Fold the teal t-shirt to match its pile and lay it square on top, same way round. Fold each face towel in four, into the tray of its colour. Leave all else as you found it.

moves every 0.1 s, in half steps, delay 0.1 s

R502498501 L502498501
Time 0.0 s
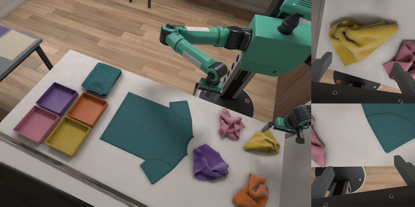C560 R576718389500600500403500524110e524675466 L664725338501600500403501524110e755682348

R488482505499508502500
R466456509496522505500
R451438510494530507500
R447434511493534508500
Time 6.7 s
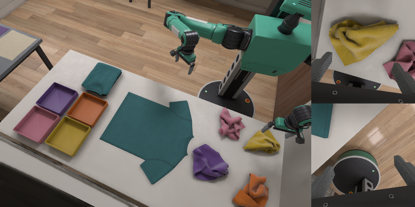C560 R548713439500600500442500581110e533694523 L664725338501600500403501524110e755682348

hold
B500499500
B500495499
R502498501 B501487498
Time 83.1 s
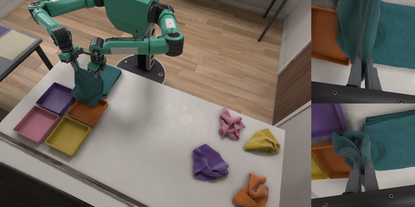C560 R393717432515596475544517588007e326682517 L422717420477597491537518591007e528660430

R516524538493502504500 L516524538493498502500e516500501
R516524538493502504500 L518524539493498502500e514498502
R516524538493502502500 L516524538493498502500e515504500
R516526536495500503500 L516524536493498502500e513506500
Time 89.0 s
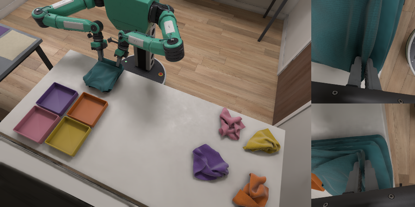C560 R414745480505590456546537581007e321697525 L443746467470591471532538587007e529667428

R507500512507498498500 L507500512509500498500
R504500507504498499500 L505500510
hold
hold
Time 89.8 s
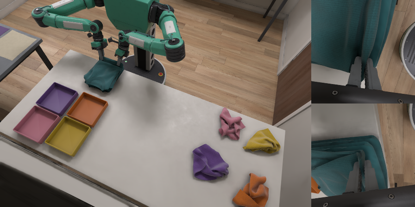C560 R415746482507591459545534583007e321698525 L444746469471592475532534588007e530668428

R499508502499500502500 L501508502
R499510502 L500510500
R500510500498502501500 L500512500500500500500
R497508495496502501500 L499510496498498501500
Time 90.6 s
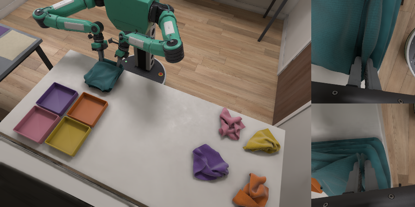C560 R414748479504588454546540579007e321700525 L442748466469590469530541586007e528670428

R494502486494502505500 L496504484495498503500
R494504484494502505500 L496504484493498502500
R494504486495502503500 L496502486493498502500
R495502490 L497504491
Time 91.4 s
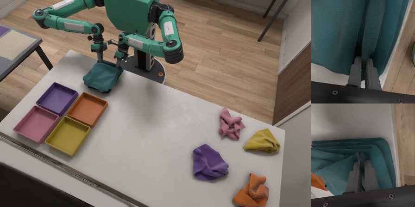C560 R412748476502586449546544577007e321700525 L441748464467588465529545585007e527671428

hold
R499498502502500499500 L500498500502500499500
R501492504504500499500 L501492502
R502488507504500499500 L503488505504500499500
R504486507504500499500 L504486507504502499500
R505490510504500499500 L505490510505502497500
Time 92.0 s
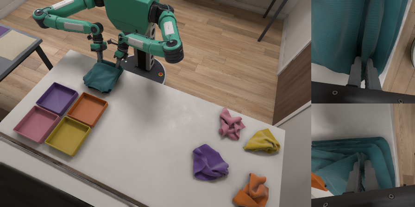C560 R413746477503588452546542578007e321699525 L442746464468589467530542586007e529669428

R505494512504498499500 L507496511e501490502
R504498514505498497500 L507500512503500497500
R504500514e497494503 L504500514505500497500
R507500512505500497500 L504498514
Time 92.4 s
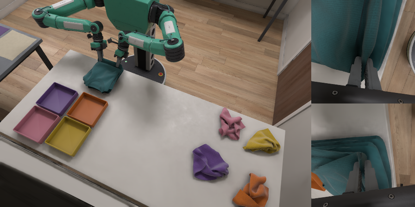C560 R413746479504589455546539580007e321698525 L443746466469590469531540586007e528667428

R507500512505498497523 L507500511504500499523
R503498509504498499500 L506500508505502497500
R502498507504498499500 L503498505505502497500
R503496503505498497500 L503496505507502498500
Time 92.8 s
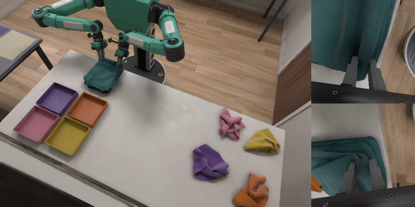C560 R414746481506590457545536582030e321697525 L444746468471592473532536588030e529667429

R503496505507498496500 L502496507509502497500
R503494509512498495500 L505494510512502495500
R507492512514498494500 L506492514512502495500
R508490515514496494500 L506490514514502494500
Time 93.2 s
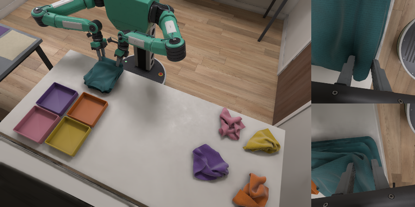C560 R415745482510593465545527585030e320696526 L444745470473594481534528590030e531667429

R508488515514496494500 L506488514514502494500
R505480512512496495500 L505480512512502495500
R503472509510498495500 L503472509509502497500
R503468509507498496500 L504468507509502497500
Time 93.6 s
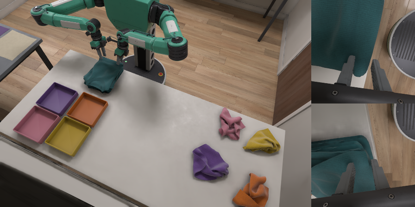C560 R416742485514595473544519588030e320694526 L445742472476597489536519591030e534665430

R501464504507498496500 L503464503508502494500
R491454489506498493500 L501454484507502492500e514472508
R477442472503498488500 L499442462505502491500e517468513
R471436464502496486500 L498438451503500488500
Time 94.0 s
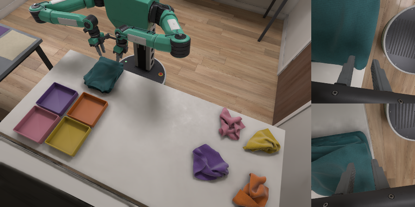C560 R415733483518596478543512589030e318690530 L445733470481598495538512592030e537659432

R469436464504496487500 L498436451502500488500
R471436464503498488500 L498436451502500488500
R472434462502498488500e492480519 L500436450503500488500e501490504
R472434462502498488500 L500434450503500488500e500476508
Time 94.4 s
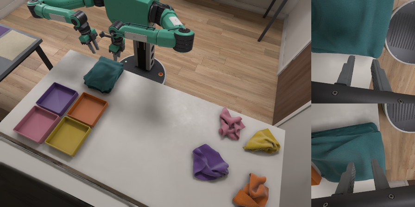C560 R407718474529594481542506591030e316686534 L445718458491600498539506592030e539655433

R469436464502498488500 L500436452502502488500e493472508
R468434466502498488500 L498436451502502488500e487472509
R472440467502498488500 L499440456503500490500
R485462479 L500462473502500494500
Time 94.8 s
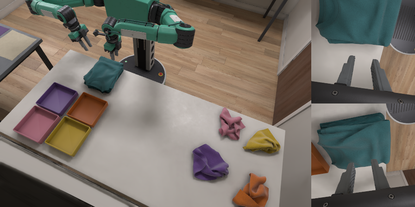C560 R401706467537591482541501591030e315683536 L444706448498600500541501591030e537649435

R496484493 L501486490
R501496502500500500500 L502498501498500499500
R501500502
R503502503500498500509 L502500501
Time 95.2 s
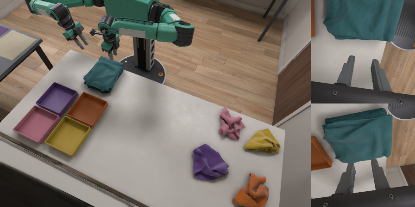C560 R400703466539591483540500591030e315683536 L444703446500600500541500591030e537649435

R512510510499488504500 L507500496
R520518516499476510509 L515502492501500502500
R527522521498470512500 L518502489503500505500
R528522519498468512509 L518502489
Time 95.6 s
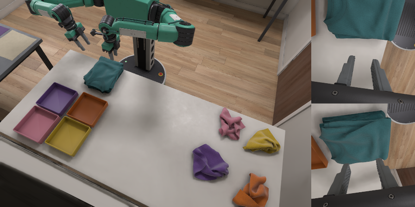C560 R403706468536592488527502596048e317683533 L446704444498600501541500591030e540650435

R527522521499468510500 L518500489501500504500
R525522522499468510509 L517500491501500504500
R525522522499468510500 L517500491501500504500
R525522520498468512509 L515502490501500504500
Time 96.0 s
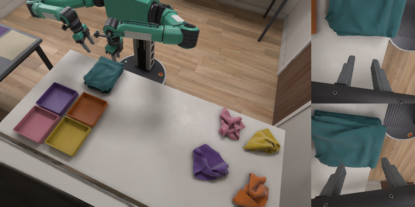C560 R408711472531595494506504600066e319685527 L450704442496600502541500591030e545653436

R525522520498468512500 L516502488501500504500
R525522520499470510509 L518500489503500503500
R525522520499470510500 L518500489503500503500
R523522519498470512508e519498472 L516500488501500504500e520506504
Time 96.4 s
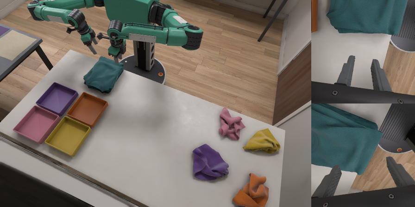C560 R413716475525597500483505598084e323685521 L453705439493600504541500591030e550655436

R523522519498468512500e521496471 L515502490501500504500e519504506
R525522520499468510509 L517500491501500504500
R523522519499468510500 L515502490
R523522519499468510509 L516500488501500502500
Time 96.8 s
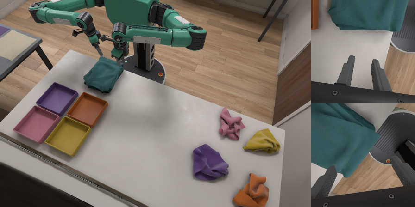C560 R418721479516599503460503592101e328685515 L456705436490599504541500591030e555657438

R523520519498470512500 L516502488503500505500
R523522519499470510500 L515500490
R523524515498470508500
R522526509496472505500 L502498501
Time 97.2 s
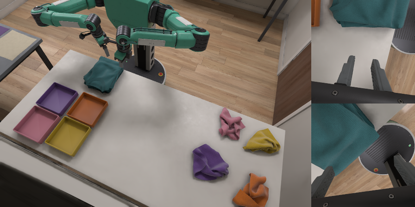C560 R424727483507600505438500579110e333686509 L460706434487599506541500591030e559659438

R521526506497472503500
R521528506497472503500
R521528508495472503500
R522526509495472503500
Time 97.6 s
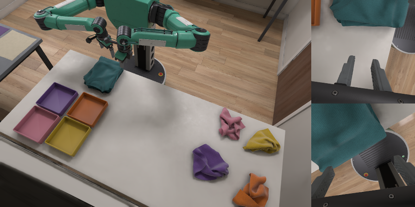C560 R428732484503600504425500566110e337689504 L460706434487599506541500591030e559659438

R521526506495472503500
R521526506498472501500
R521528506498472501500
R521528506497474503500
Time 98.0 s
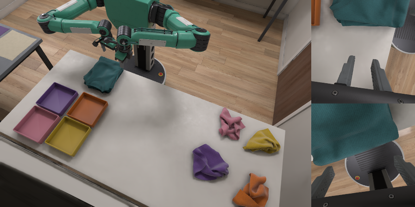C560 R433739485501600502412500547110e342692500 L460706434487599506541500591030e559659438

R513536506497482503500
R503546503
R499552504
R499552502
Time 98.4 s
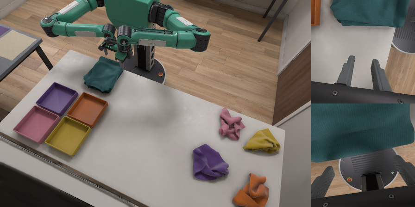C560 R435746485499600500408499540110e344697499 L460706434487599506541500591030e559659438

R499554502
R499548502
R499530504
hold
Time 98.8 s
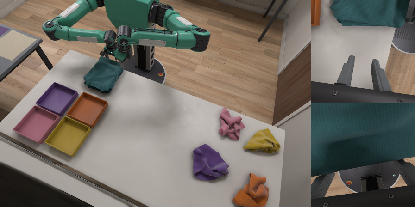C560 R435757485500600500408499540110e343703500 L460706434487599506541500591030e559659438

R499500502
hold
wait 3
L497498503
hold
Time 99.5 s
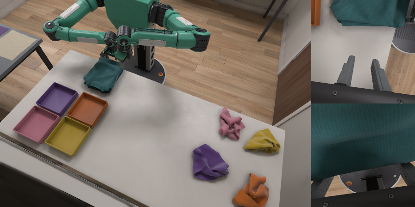C560 R435758485500600500408500540110e343703500 L459706434487599506541500591030e559659438

hold
hold
R497498497
R494498492
R493498488
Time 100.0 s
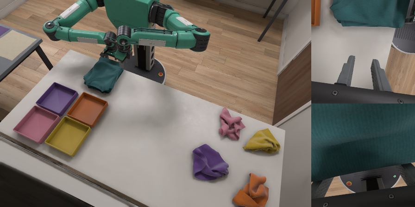C560 R434758484500600500408500540110e343703500 L459706434487599506541500591030e559659438

R493500488
R493500488
R493498489
R493498489
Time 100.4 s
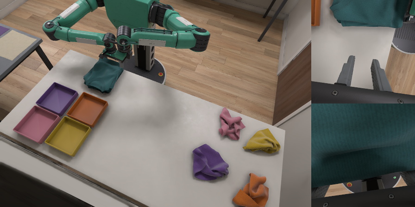C560 R433758481500600500408500540110e343703501 L459706434487599506541500591030e559659438

R493498489
R493500489
R495500488
R495500488
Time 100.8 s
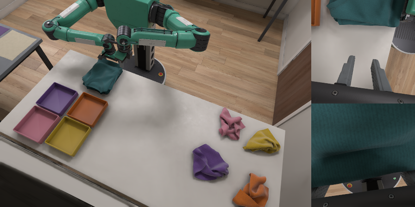C560 R432758479500600500408499540110e342702501 L459706434487599506541500591030e559659438

R493498488
R493500489
R494498492
R499496502
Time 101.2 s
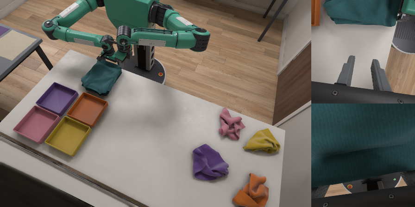C560 R430757476499600500409499540110e342702501 L459706434487599506541500591030e559659438

R506492514
R510488522e499490498
R508484523
R503466518
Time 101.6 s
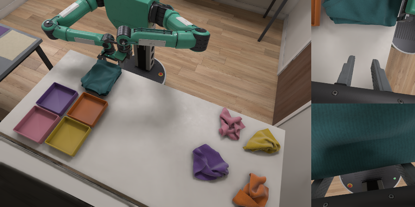C560 R432755479500600500408500540110e342700501 L459706434487599506541500591030e559659438

R498448512
R495436509
R495436509
R495436509
